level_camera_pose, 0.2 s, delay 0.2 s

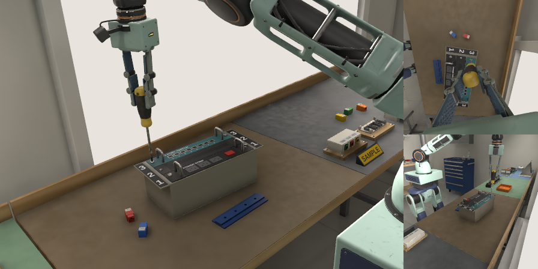R -164 350 937, 0 100 -1, -85 0 53, 31. Base. Camera 639, -3 44 90, 100 6 0
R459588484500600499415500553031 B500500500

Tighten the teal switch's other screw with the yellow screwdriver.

R459589485500600499494501600000
